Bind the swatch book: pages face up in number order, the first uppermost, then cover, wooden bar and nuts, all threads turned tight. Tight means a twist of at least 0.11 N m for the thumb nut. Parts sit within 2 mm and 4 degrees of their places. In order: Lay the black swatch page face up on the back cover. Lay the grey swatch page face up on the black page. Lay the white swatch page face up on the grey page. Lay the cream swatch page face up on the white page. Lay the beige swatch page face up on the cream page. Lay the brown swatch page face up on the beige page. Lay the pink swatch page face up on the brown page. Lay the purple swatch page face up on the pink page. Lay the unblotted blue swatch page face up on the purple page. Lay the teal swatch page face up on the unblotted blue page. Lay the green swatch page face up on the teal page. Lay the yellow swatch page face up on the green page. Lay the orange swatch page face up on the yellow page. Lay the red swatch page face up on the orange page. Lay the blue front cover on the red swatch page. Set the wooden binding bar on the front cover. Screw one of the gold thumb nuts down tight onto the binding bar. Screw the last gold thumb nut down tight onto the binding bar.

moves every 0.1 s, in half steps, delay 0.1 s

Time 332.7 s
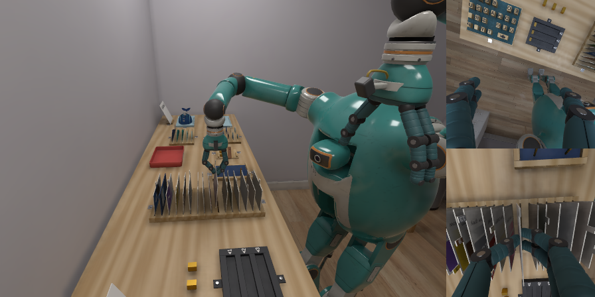C523 R492604452500600500600500508000t500493644i512506646m488507646e517538524 L566543343500600501466500594126t500575645i512426647m488426647e639496331

R497408558499502496500e534458543
R498430573492512488500
R499458575483522480500
R506482571479530473500
R510488563477534471500
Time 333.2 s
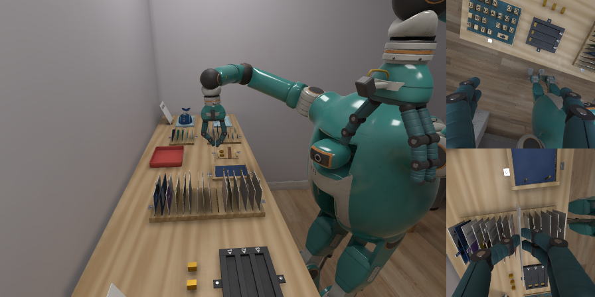C523 R492585470510599490599490496000t500493644i512506646m488507646e528532540 L566543343500600501466500594126t500575645i512426647m488426647e639495331

R516496562476536469500
R520502563476536469500
R524506566475536471500
R525510568475536471500
R527514569474534468500
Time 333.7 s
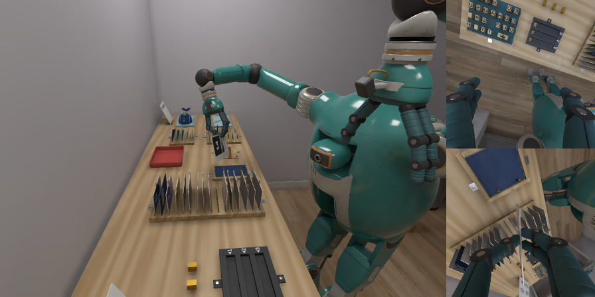C523 R498585487528587461586459470000t500493644i512506646m488506646e544533556 L566543343500600501466499594126t500575645i512426647m488426647e639495331

R528520567474534468500
R528524567476536469500
R530528567475536471500
R530532563475534471500
R529536561473534470500
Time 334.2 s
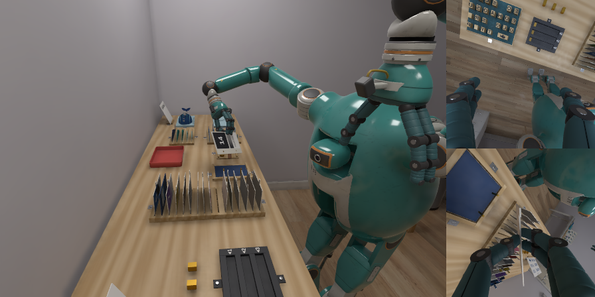C523 R506591506532565431557429460000t500493644i512506646m488506646e558532563 L566543343500600501466499594126t500575645i512426647m488426647e639495331

R526542556474536468500
R524546552476536469500
R522552545475534471500
R518556540475534471500
R514560533477534471500
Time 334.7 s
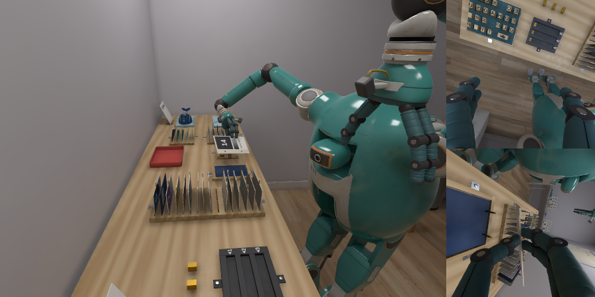C523 R513604520520537409521408467000t500493644i512506646m488506646e558536565 L566543343500600501466500594126t500575645i512426647m488426647e639495331

R509564526478530475500
R505562515487518485500
R503554507
R500530502500502500500
R500510500
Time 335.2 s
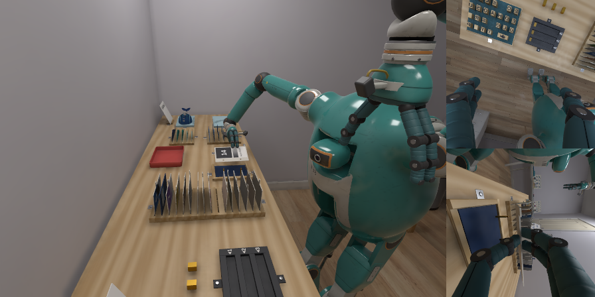C523 R514619525508523403502403477000t500493644i512506646m488506646e552546563 L566543343500600501466500594126t500575645i512426647m488426647e639495331

hold
hold
R501510484
R502522470500498502500e485506493
R502518472
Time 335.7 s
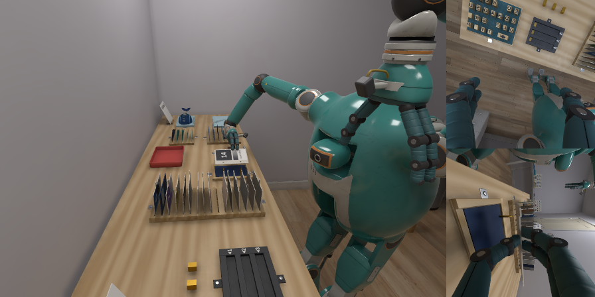C523 R515621522507523403502403477000t500493644i512506646m488506646e550547563 L566543343500600500466500594126t500575645i512426647m488426647e639495331

R502508482
R502508492
R500510498
R500512500
R500514500
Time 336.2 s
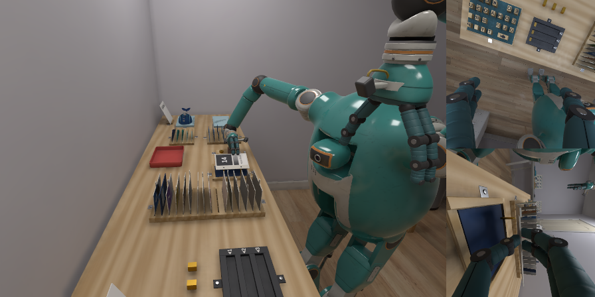C523 R515625519508523403503403477000t500493644i512506646m488506646e549548562 L566543343500600500466500594126t500575645i512426647m488426647e639495331

R500520500
R500528500
R500532502
R500530502
R500516500
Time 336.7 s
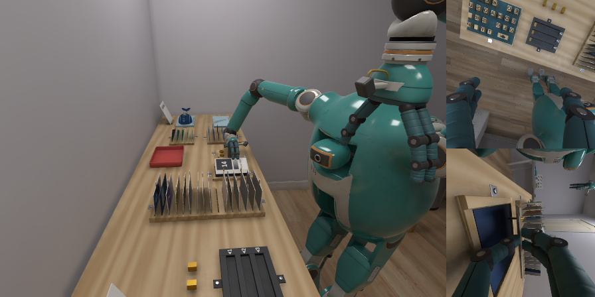C523 R515631519508523403503403477000t500493644i512506646m488506646e546554561 L566543343500600501466500594126t500575645i512426647m488426647e639495331

hold
R500500500
hold
Rt500510496i500491496m500491496
R500498500t500503499i500497499m500497499
Rt500499500i500501500m500501500
R500496508t500498500i500502500m500502500
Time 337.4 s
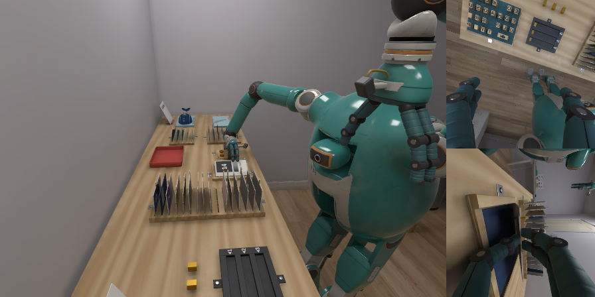C523 R515633519508523403503403477000t500492645i512507646m488507646e545555561 L566543343500600501466500594126t500575645i512426647m488426647e639495331

R498494520t500497500i500503500m500503500
R497488528t500497500i500504500m500504500
R497482528502498502500t500499500i500501500m500501500
R491464513508488512500i500501500m500501500
R483448493518476522500i500501500m500501500
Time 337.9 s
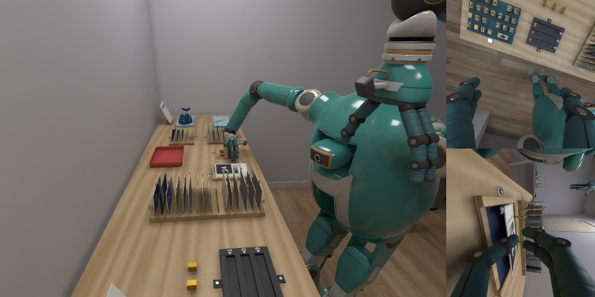C523 R514629525509524403505403476005t500488645i512511646m488510646e547552562 L566543343500600500466500594126t500575645i512426647m488426647e639495331

R477450473523468527500t500499500
R473458460525466527500
R467464451525466527500m500501500
R460466443523466527500
R456470434523466529500
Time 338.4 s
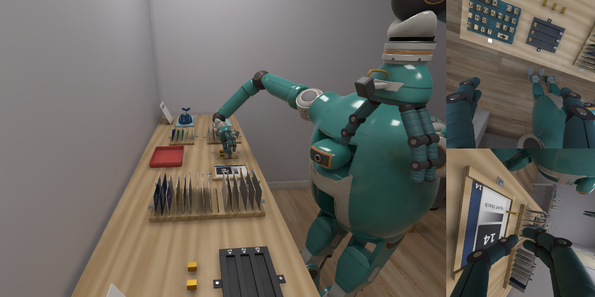C523 R507617515527549417538416462007t500488645i512511646m488512646e549541561 L566543343500600500466500594126t500575645i512426647m488426647e639495331

R454472426525466529500
R451476419525468529500
R449478417525468527500e450492464
R448480412525466527500e442492452
R447482408525466529500e434492440
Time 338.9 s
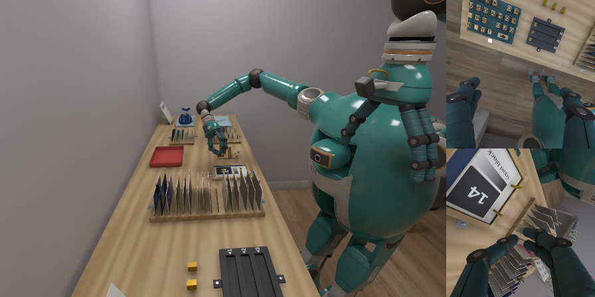C523 R493610494533574442570439462007t500488645i512512646m488512646e537539552 L566543343500600500466500594126t500575645i512426647m488426647e639495331

R449486406523468529500
R451488407523468529500
R453492407525468527500
R455494408525468527500
R459496410523468529500
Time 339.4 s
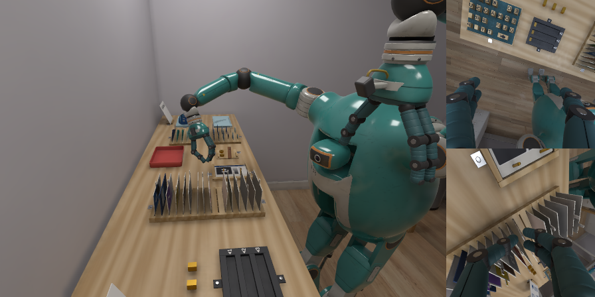C523 R479607468524593471592469477007t500488645i512512646m488512646e520537530 L566543343500600500466500594126t500575645i512426647m488426647e639495331

R464496415523468529500
R469500420523466529500
R474504424523468527500e478482406
R482508427516478522500
R487508434509486514500
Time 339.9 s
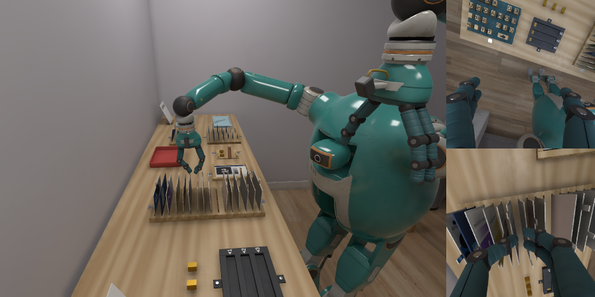C523 R470607446504600497600496503007t500488645i512512646m488512646e512533505 L566543343500600500466500594126t500575645i512426647m488426647e639495331

R493508462
R498502487
hold
R502500500500500500500
R502504500
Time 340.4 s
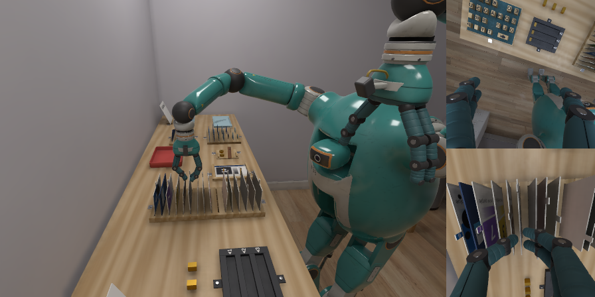C523 R469608439500600500600500507007t500488645i512512646m488512646e511534499 L566543343500600500466500594126t500575645i512426647m488426647e639495331

R502518498
R504532501
R504530509
R501518516
R498514520
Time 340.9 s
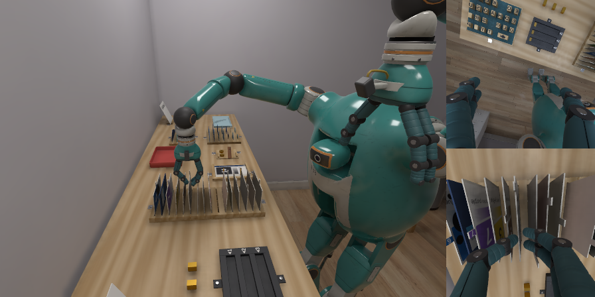C523 R469613440500600500600500507007t500488645i512512646m488512646e511536501 L566543343500600501466500594126t500575645i512426647m488426647e639495331

R498516518
R497516514
R496514507
hold
hold
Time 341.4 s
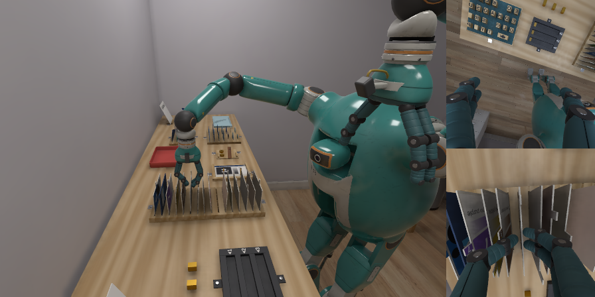C523 R468617444500600500600500507007t500488645i512511646m488512646e511538503 L566543343500600501466500594126t500575645i512426647m488426647e639495331

hold
Rt500504500i500496500m500496500
hold
Ri500496500
Rt500504500i500496500m500496500
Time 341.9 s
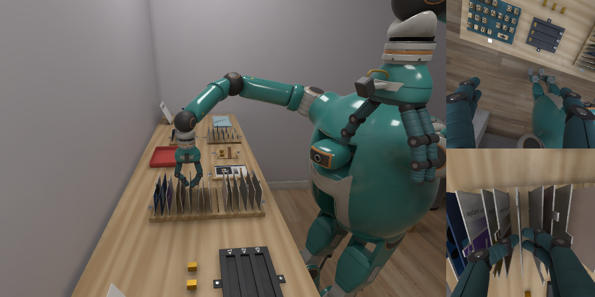C523 R469617444500600500600500507001t500490645i512509646m488509646e511538503 L566543343500600501466500594126t500575645i512426647m488426647e639495331

R500498502t500499500i500496500m500496500
R500492502t500504498i500497499m500497499
R500484500t500511494i500493496m500493496
R500474498t500517492i500490495m500490495
R500472498t500515493i500490495
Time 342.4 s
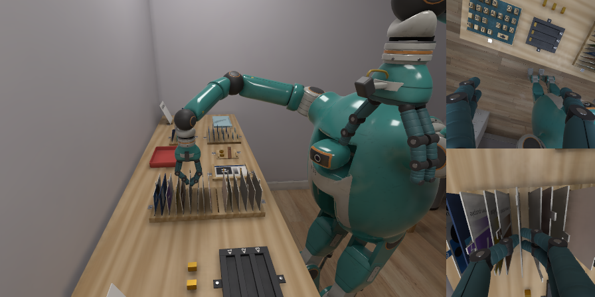C523 R469614444500600500600500507000t500492644i512506646m488506646e511536503 L566543343500600500466500594126t500575645i512426647m488426647e639495331

R500474500
R500480500i500489495m500489495
hold
R500498500
hold
